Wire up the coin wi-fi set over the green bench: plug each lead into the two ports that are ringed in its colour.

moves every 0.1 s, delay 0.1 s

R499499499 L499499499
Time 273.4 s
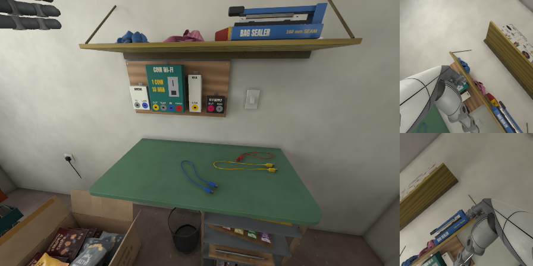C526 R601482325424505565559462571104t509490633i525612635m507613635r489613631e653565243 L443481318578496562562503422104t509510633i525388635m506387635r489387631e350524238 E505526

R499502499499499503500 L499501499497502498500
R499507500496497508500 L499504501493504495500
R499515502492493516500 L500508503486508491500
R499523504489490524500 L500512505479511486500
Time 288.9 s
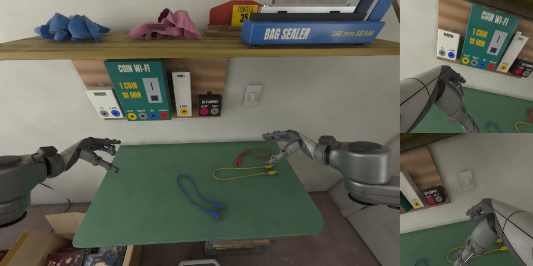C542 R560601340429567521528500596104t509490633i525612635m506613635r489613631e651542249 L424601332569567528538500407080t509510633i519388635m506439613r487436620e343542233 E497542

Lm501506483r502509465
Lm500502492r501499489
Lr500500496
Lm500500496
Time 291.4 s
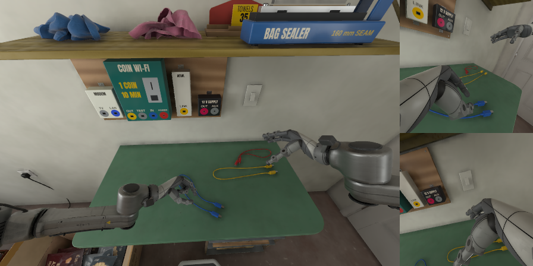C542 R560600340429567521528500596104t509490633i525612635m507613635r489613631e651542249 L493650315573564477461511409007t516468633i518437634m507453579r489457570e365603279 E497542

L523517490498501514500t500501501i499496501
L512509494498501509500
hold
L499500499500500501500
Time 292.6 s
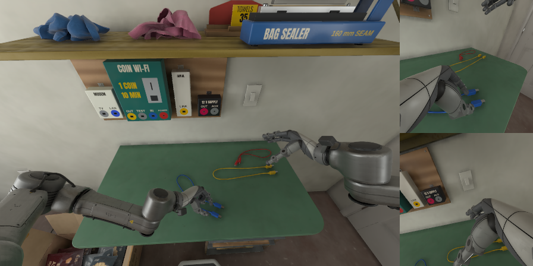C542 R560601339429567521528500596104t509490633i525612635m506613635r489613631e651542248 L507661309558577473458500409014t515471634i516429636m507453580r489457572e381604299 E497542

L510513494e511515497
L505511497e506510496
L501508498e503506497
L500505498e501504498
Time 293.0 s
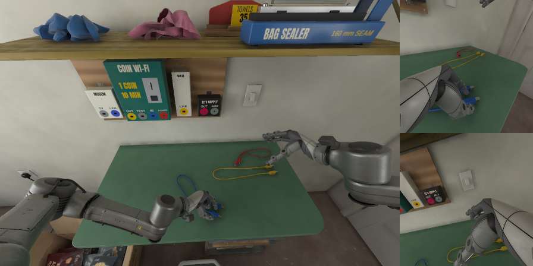C542 R559601339429567521528500596104t509490633i525612635m506613635r489613631e651542248 L512667308558577474459500409014t515471634i516429636m507453580r489457572e386610297 E497542

L499502499e501502499
Le500501499
L499501500i500499500
hold
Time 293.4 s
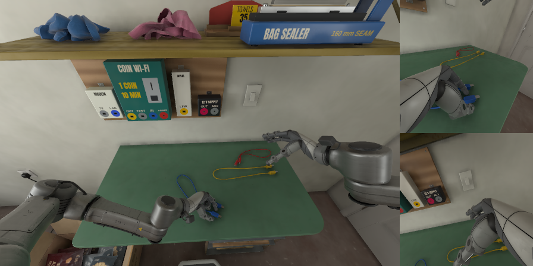C542 R560601340429567521528500596104t509490633i525612635m507613635r489613631e651542249 L512668307559577474459500409014t515471634i516429636m507453580r489457572e386611297 E497542

Lt500499500i499500500
Lt501495500i500504500
Li500505500
Lt501494500i501506500
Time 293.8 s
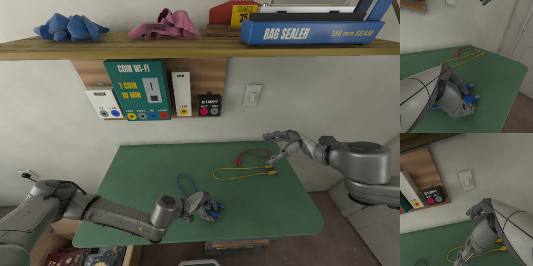C542 R560601340429567521528500596104t509490633i525612635m506613635r489613631e651542249 L512668307559577473459500409012t515470635i516431636m507453580r489457572e386611297 E497542

Lt501494500i501506500
Lt501494500i501505500
Lt501494500i500506500
Lt501493500i500506500
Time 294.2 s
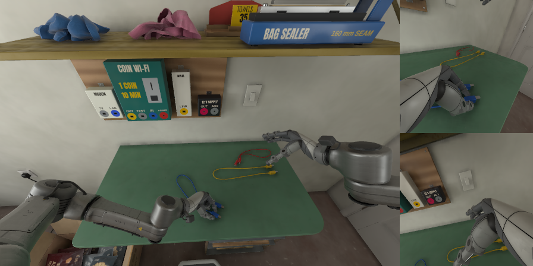C542 R560601340429567521528500596104t509490633i525612635m506613635r489613631e651542249 L512668307558577473459500409003t516465635i517437636m507453580r489457572e386611297 E497542

Lt501491497i501508497r500500499
Lt502479492i503519492m500500497r500500497
Lt504468486i506529485
Lt504467485i506530484m500500496r500500497
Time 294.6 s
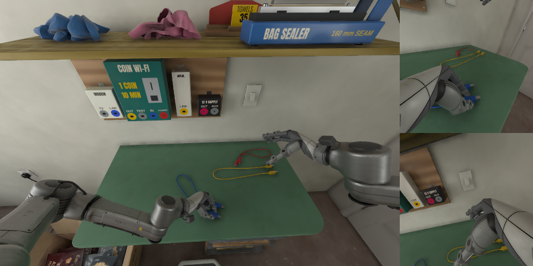C542 R560601340429567521528500596104t509490633i525612635m507613635r489613631e651542249 L512668307558577474459500409000t516463635i517439636m507453578r489457570e386611297 E497542

Lt504466485i507531484m500500497r500500497
Lt504467485i506531484m500500497r500500497
Lt503467485m500500497r500500497
Lt503467485m500500497r500499497
Lt504467485m500500497r500499497
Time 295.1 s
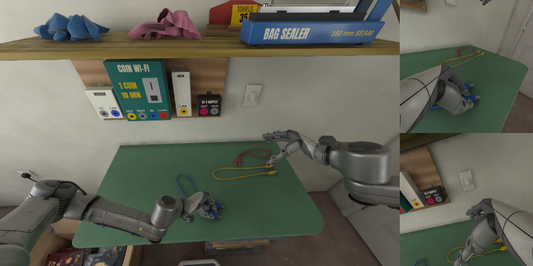C542 R559601340429567521528500596104t509490633i525612635m507613635r489613631e651542249 L512668307558577474459500409000t516462634i518440636m507453573r489456565e386611297 E497542

Lt504467485m500500497r500499497
Lt504467485m500500497
L499498500t504467485m500500497r500499498
L499495499t504467485m500499498
L499489499t503471488i505528487m500499498r500498499e499493506
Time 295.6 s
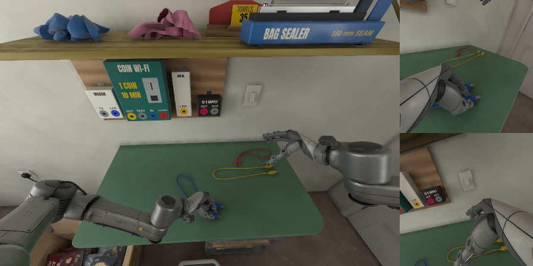C542 R559601340429567521528500596104t509490633i525612635m506613635r489613631e651542249 L512668307558577474459500409000t516462634i518439636m507452569r489455561e386611297 E497542

L499484499t501479492i503520491r500498499e499490508
L500484499t501484495i502515494r500499499e499490508
L499488499t501484495i503516494e499492506
L499492499t501484495e499494504
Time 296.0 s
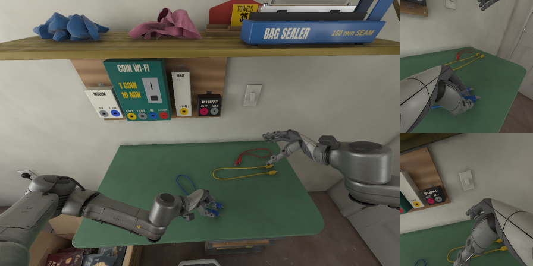C542 R559601339429567521528500596104t509490633i525612635m507613635r489613631e651542248 L512662307558577474459500409001t516462634i517439636m507451567r489453560e385608299 E497542

Lt501483495e500498501
Lt501483495
Lt501483495r500500501
Lt501484495
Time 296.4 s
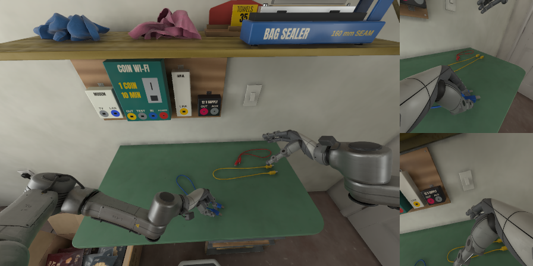C542 R559601339429567521528500596104t509490633i525612635m507613635r489613631e651542248 L512661307558577474459500409001t516462635i518439636m507451567r489453559e385607300 E497542

L498498500502502500500t501484494
L496495502504505500500t501484494
L493490504508509501500t501484495
L491486507511514501500t501484495e493472514
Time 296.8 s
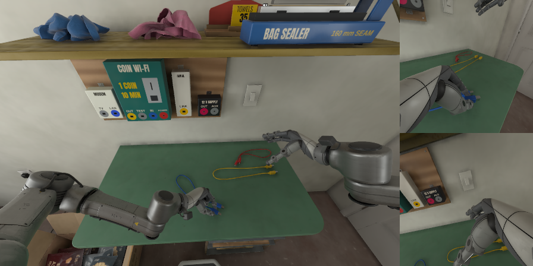C542 R559601339429567521528500596104t509490633i525612635m507613635r489613631e651542248 L511659308557578474455504411001t516462635i518439636m507451567r489453560e385605300 E497542

L488483508514517502500t501484495e491465516
L486481510516518503500t501482494i503517493e490464513
L484480510518518503500t501483495i502516494e490464510
L484480510519518503500t501483495
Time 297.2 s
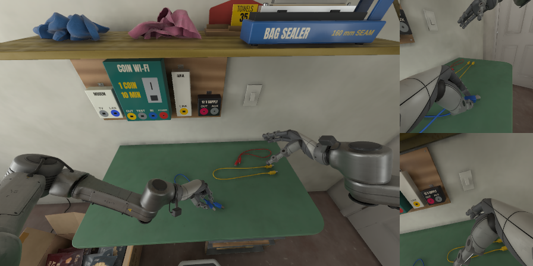C542 R559601339429567521528500596104t509490633i525612635m507613635r489613631e651542248 L506652312548585479434520427001t516463635i519439636m507451567r489453560e381592306 E497542

L483480510519518503500t501480493i502519492
L482480511519517503500t502477491i504522490
L481480512519516504500t502474490i505525489
L481480512520516504500t502471488i505528487
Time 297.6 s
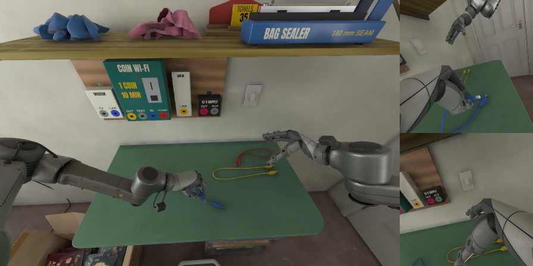C542 R559601339429567521528500596104t509490633i525612635m506613635r489613631e651542248 L498644318540591494418533454001t516462635i519439636m507451567r489453560e376578308 E497542

L480481511521515504500t502474489i503525488
L480481511521515504500t502472488i505528486
L480481511521514505500t502474490i504526488
L479482512521513505500t501478492i503522491r500500499
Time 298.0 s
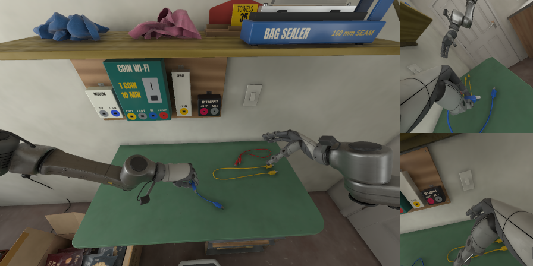C542 R560601339429567521528500596104t509490633i525612635m506613635r489613631e651542248 L490636324535592515408537486000t516462634i518439636m507451567r489453560e370567305 E497542

L479483512521513505500t501480493i502519492
L479483512521513506500t501483494i499517493
L479484512522512506500t501484495i497515494
L479484512522512506500t502482494i503517493
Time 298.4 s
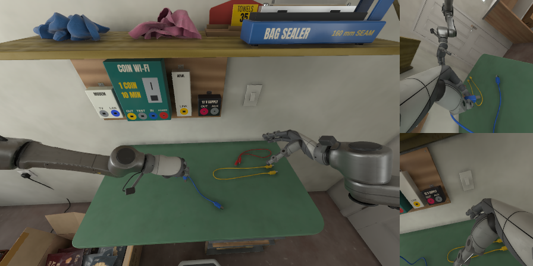C542 R560601339429567521528500596104t509490633i525612635m507613635r489613631e651542248 L481629331533587538405529514001t516463635i518439636m507451567r489453559e365559300 E497542

L479485512522512507500t502482494r500500501
L479485512521511508500t502483495i502516494
L479486513522511508500t502483495
L480487513522511508500t501483494
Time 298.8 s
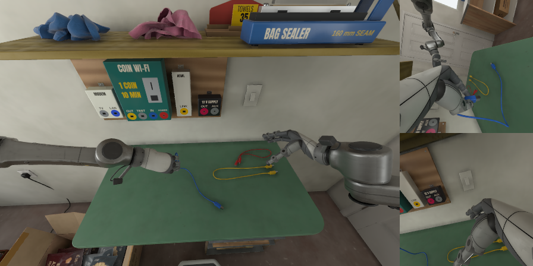C542 R560601339429567521528500596104t509490633i525612635m507613635r489613631e651542248 L472622337533574559408511538001t516463635i518439636m507451567r489453560e359554293 E497542

L480488513522510508500t502482494i503518493
L480488513522510509500t502484495i503516494
L480488513521511509500t501484495
L481488513521511509500t501484495
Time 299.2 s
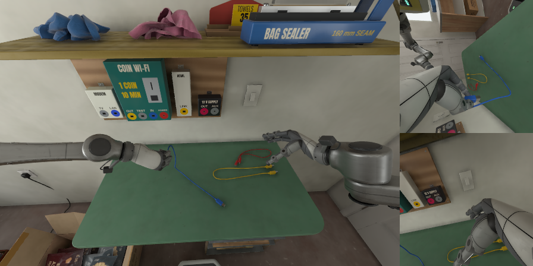C542 R560601339429567521528500596104t509490633i525612635m507613635r489613631e651542248 L464616344535556575416484551001t516462635i518439636m507451567r489453560e355553286 E497542

L481489513522510510500t502482494i502518493
L482490513522510511500t501484495i501516494
L482491513521510511500t501484495
L483491513520510511500t502484495
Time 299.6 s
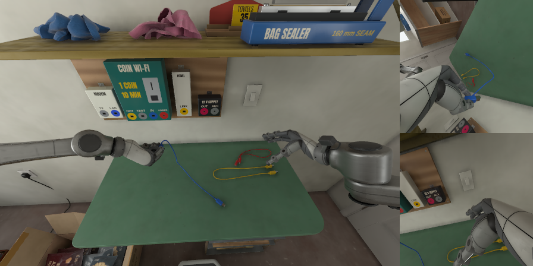C542 R560601339429567521528500596104t509490633i525612635m506613635r489613631e651542248 L456611350541536584429455554001t516462635i517439636m507451567r489453560e351554279 E497542

L484491513521510512500t502484495
L484492514521510512500t502484495
L485493513520510512500t502484495
L485494513519510513500t502484495
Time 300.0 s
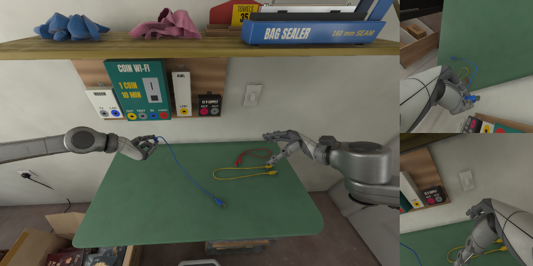C542 R560601339429567521528500596104t509490633i525612635m506613635r489613631e651542248 L449607357550518585447429546001t516462635i517439636m507451567r489453560e349555275 E497542

L486494513519511514500t501484495
L487494513519511514500t501484495
L487494513519510514500t501484495
L488495512518511515500t501484495
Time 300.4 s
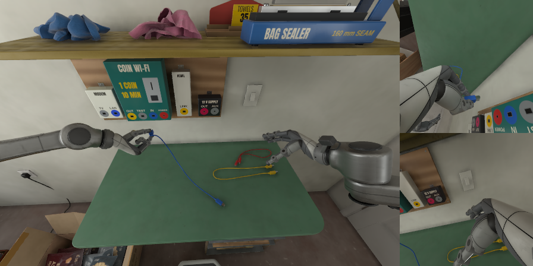C542 R560601339429567521528500596104t509490633i525612635m506613635r489613631e651542248 L444604363561506579470409530001t516462635i517439636m507451567r489453560e348556273 E497542

L490495514516510514500t501484495
L492496515514509513500t501484495
L493497518511506510500t501484495
L495498521507504506500t501484495
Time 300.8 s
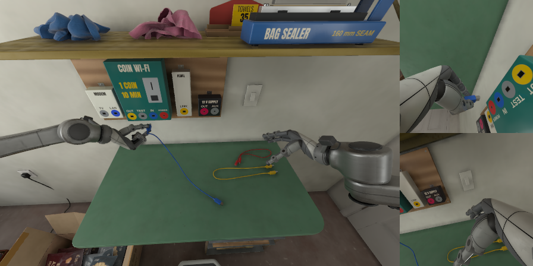C542 R560601339429567521528500596104t509490633i525612635m507613635r489613631e651542248 L441602369571502570493401511001t516462635i517439636m507451567r489453560e349557273 E497542

L498498519t501484495
L499499514t501484495
L499499507t501484495
Lt501484495
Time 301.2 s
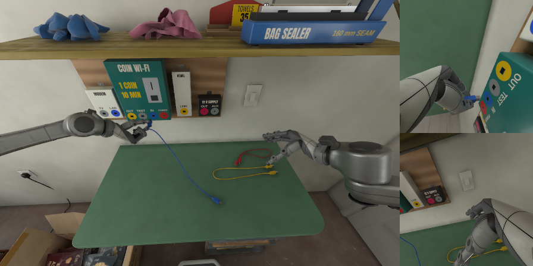C542 R560601339429567521528500596104t509490633i525612635m507613635r489613631e651542248 L440602376573502568496400507001t516462635i517439636m507451567r489453560e350560277 E497542

L500498499t501484495
Lt501484495
Lt501484495
Lt501484495
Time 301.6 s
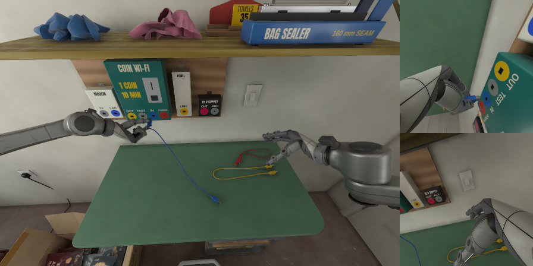C542 R560601339429567521528500596104t509490633i525612635m506613635r489613631e651542248 L440602377573502569496400507001t516462635i517439636m507451567r489453560e351560278 E497542

Lt500484495
Lt500484495
Lt500484495
Lt500484495
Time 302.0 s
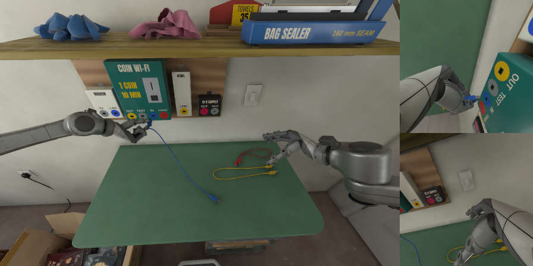C542 R560601339429567521528500596104t509490633i525612635m507613635r489613631e651542248 L440602377573502569496400507001t516463635i517439636m507451567r489453560e351560277 E497542

Lt500484495
Lt500484495i503517494
Lt500484495
L501499500501501501500t500484495
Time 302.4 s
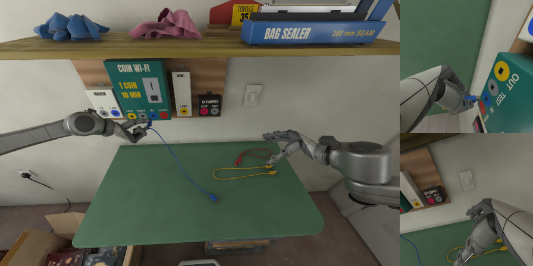C542 R560601339429567521528500596104t509490633i525612635m507613635r489613631e651542248 L440602377573502569496400507001t516463635i517439636m507451567r489453560e351560277 E497542

L501499503501502502500t500484494
L501499505500502503500t500483494
L501498505500502503500t500483494
L502498504500502502500t500483495
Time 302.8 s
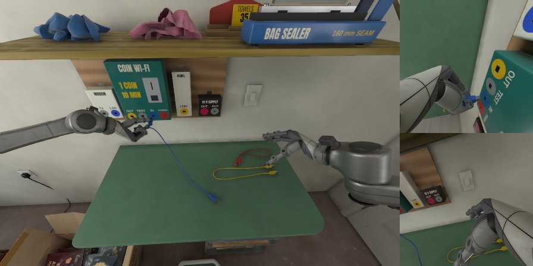C542 R560601339429567521528500596104t509490633i525612635m507613635r489613631e651542248 L440602378574504567499400507001t516463635i517439636m507451567r489453560e351560279 E497542

L502498504500502502500t500483495
L501498505500502502500t500483495
L500499505t500483494
L500499504t500483494
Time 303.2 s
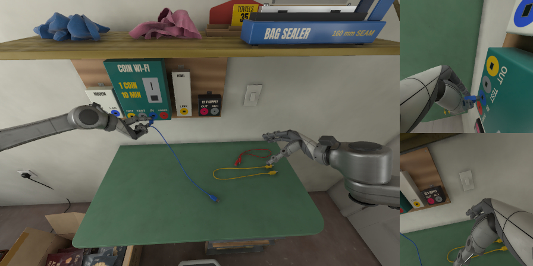C542 R560601339429567521528500596104t509490633i525612635m507613635r489613631e651542248 L441602381576506564502400507001t516463635i517439636m507451567r489453560e353560282 E497542

L499499504t500483494
L499499504t500484494
L500499504t500484494
L500499505t500484495
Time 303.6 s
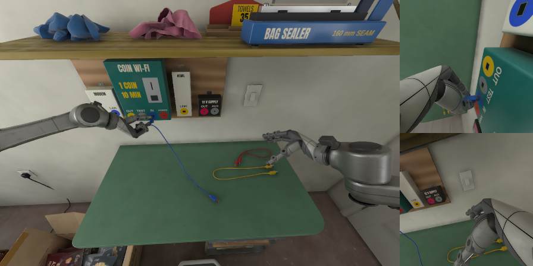C542 R560601339429567521528500596104t509490633i525612635m507613635r489613631e651542248 L441602383576506564502400507001t516463634i517439636m507451567r489453560e353561283 E497542

L499499506t500483495i503518493
L499499507t501479493i504521491
L500499508t501476491i505524489
L500500500500500500500t501473489i503527486
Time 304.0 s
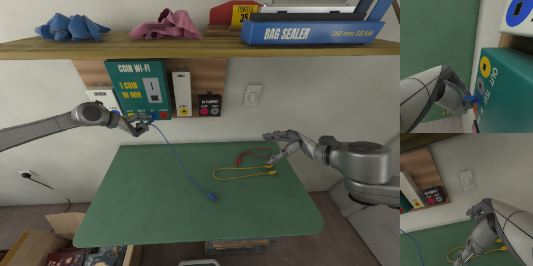C542 R560600340429567521528500596104t509490633i525612635m506613635r489613631e651542249 L441602385577506564502400507000t516462634i522439636m507451567r489453560e354562285 E497542

L500499500t502471488i503530484
L501499500t502470488i506530485
Lt502470487i506529485
Lt502470487
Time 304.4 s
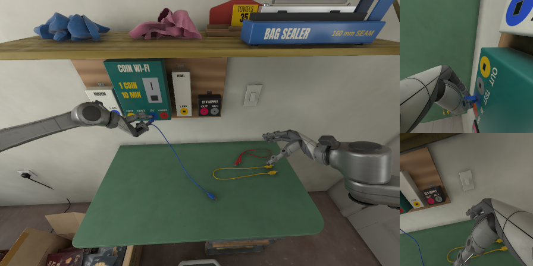C542 R560601340429567521528500596104t509490633i525612635m507613635r489613631e651542249 L441602385577506564502400507001t516462635i517440635m507451567r489453560e354562284 E497542

L500499500t502470487
Lt502469487i506530485
Lt502467485i506532483
L500499501500499500500t502467485
L500499502t502467486
L500498504t502468486
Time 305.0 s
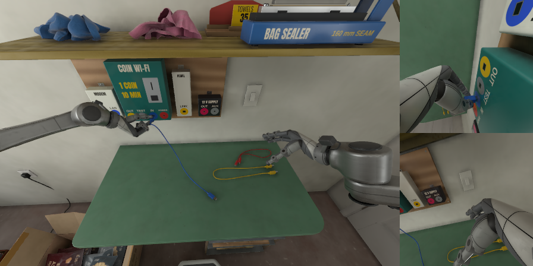C542 R560601340429567521528500596104t509490633i525612635m506613635r489613631e651542249 L441602385576506564502400507000t516462634i518440636m507451567r489453560e354562285 E497542

L500498506t502468486
L500499507t502468486
L500499508t502468486
L500499509t502468486i506532483
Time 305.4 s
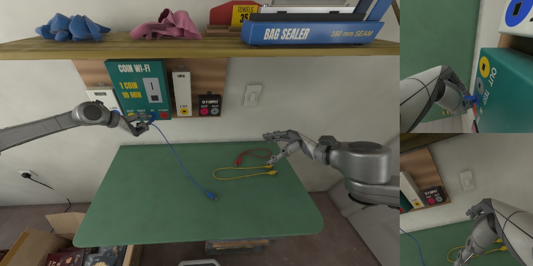C542 R560600340429567521528500596104t509490633i525612635m506613635r489613631e651542249 L441602386576507564502400507000t516462634i518440636m507451567r489453560e355562286 E497542

L500498510t504467485i506531484
Lt504467485
L501499509t504467485
Lt504467485
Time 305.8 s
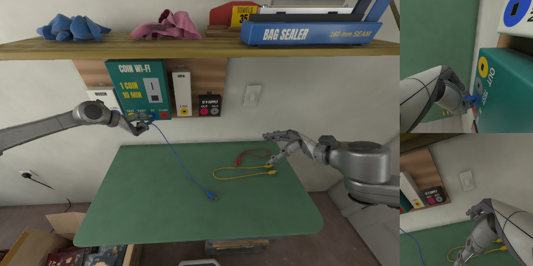C542 R560600340429567521528500596104t509490633i525612635m506613635r489613631e651542250 L440602387577507564503400507000t516462634i517440635m507451567r489453560e355563287 E497542

Lt504467485
Lt504467485
L500499510t504467485
L500499512t504467485
L500499513t504467485
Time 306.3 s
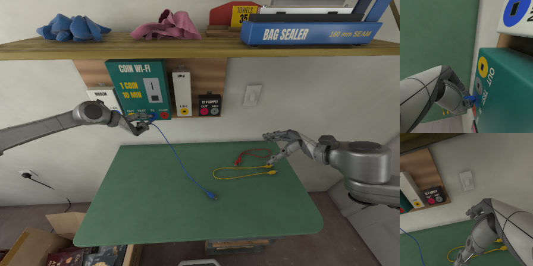C542 R560600340429567521528500596104t509490633i525612635m507613635r489613631e651542250 L440602387577507564503400507000t517462634i517440635m507451567r489453560e355563287 E497542

L500499514t504467485
L499499513t504467485
L499499514t504467485
L499499516t504467485
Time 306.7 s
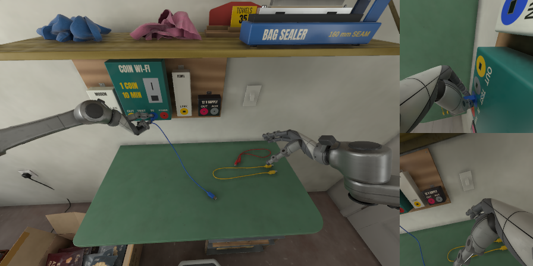C542 R560600340429567521528500596104t509490633i525612635m506613635r489613631e651542251 L441602388577507564503400507000t517462634i517439636m507451567r489453560e356563289 E497542

L498499517t504467485
L498500518t504467486
L500502504500500500500t504467485
Lt504467485
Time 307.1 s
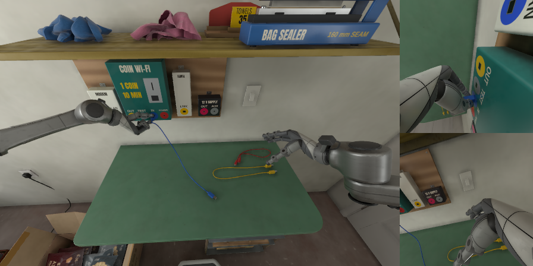C542 R560600340429567521528500596104t509490633i525612635m507613635r489613631e651542251 L440602389577507564503400507000t517462634i517439636m507451567r489453560e356564290 E497542

L500502506t504467485
Lt504466485
Lt504466485
Lt504467485
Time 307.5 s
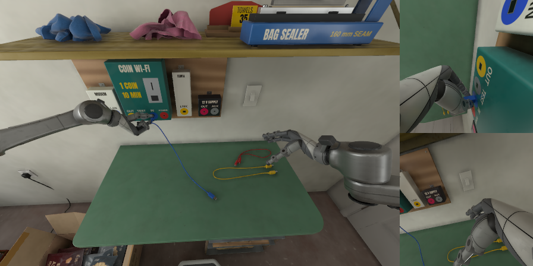C542 R560600340429567521528500596104t509490633i525612635m507613635r489613631e651542250 L441602387577507563503400507000t516462634i517440635m507451567r489453560e355563288 E497542

L500500501500500500500t504467485
Lt504466485
Lt504467485
Lt504466485
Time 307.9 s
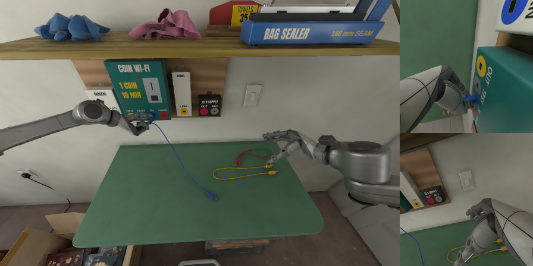C542 R560601340429567521528500596104t509490633i525612635m506613635r489613631e651542249 L441602386577507563503400507000t516462634i517440635m507451567r489453560e355563286 E497542

L500499499t504467485
Lt504467485
Lt504467485
Lt504467485
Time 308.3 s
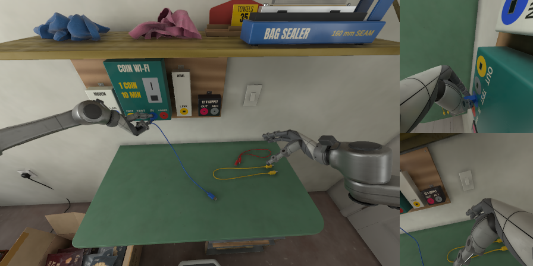C542 R560601340429567521528500596104t509490633i525612635m507613635r489613631e651542248 L441602386577507563503400507000t516462634i517440635m507451567r489453560e355563286 E497542

Lt504467485
L500499499t504467485
Lt504467485
Lt504467485
Lt504467485
Lt502478492i504521491
Lt501495499i501505499
Lt500501500i500499500
hold
Lt500500499i500500499
Lt500500499i500500499
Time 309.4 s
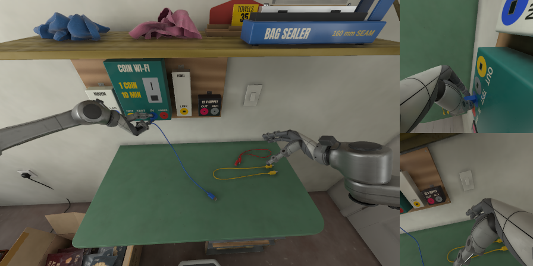C542 R560601339429567521528500596104t509490633i525612635m506613635r489613631e651542248 L441602386577507563503400507004t516464635i517437636m507451567r489453560e355563285 E497542

Lt499503500i499497500
Lt499507500i499492500m500501505r500502504
Lt499508500i499490500r500503507
Lt499504500i499493500m500501508r500503507
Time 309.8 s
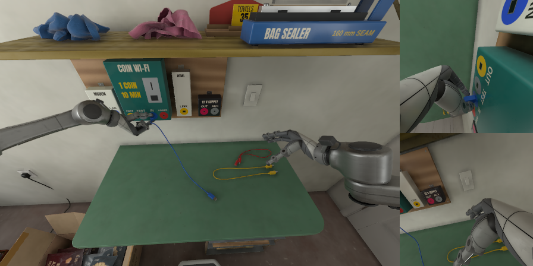C542 R560601339429567521528500596104t509490633i525612635m507613635r489613631e651542248 L441602386577507563503400507008t516467634i517434636m507452568r489454561e355563285 E497542

Li500498500m500500505r500501506
Lt500499500m500499504
Lm500500502r500500503
Lm500500502
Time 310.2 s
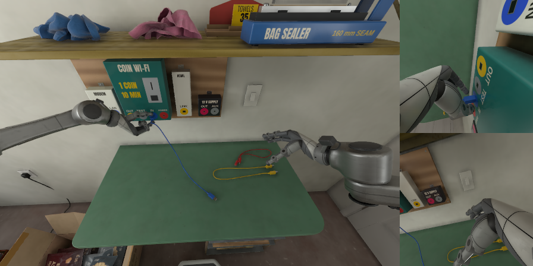C542 R560601339429567521528500596104t509490633i525612635m506613635r489613631e651542248 L441602386577507563503400507015t515472634i516427636m507452576r489456570e355563285 E497542

L499499499m500500502
L495500499m500500502
L491501497m500500502
L486499490500499500500
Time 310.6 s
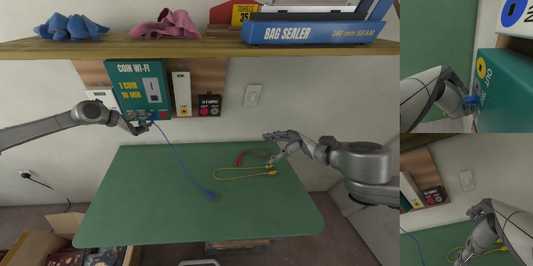C542 R560601339429567521528500596104t509490633i525612635m506613635r489613631e651542248 L439602386577507563503400507015t515471634i516428636m507453579r489456571e355563285 E497542

L483495480
L485488470500500500500
L490483463
L496479459
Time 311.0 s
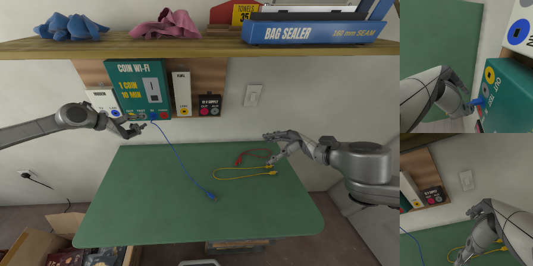C542 R560601339429567521528500596104t509490633i525612635m507613635r489613631e651542248 L433599376576507564503400508014t515471634i517428636m507453580r489456571e350560276 E497542

L501477460
L502481468
L502488479
L501494490
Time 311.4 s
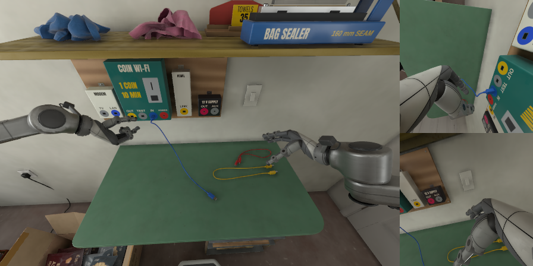C542 R560601340429567521528500596104t509490633i525612635m506613635r489613631e651542249 L433591362576507564503400508014t515471634i517428636m507453580r489456571e346550264 E497542

hold
hold
hold
Li500499500
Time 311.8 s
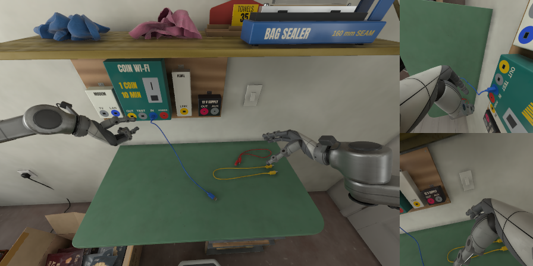C542 R560601339429567521528500596104t509490633i525612635m506613635r489613631e651542248 L433590361577507564503400508014t515471634i517428636m507453580r489456571e345549262 E497542

Lt499506501i499492501
Lt497519502i499480502
Lt495529501i499468500
Lt495530498i500470497
Lt497521497i501482497
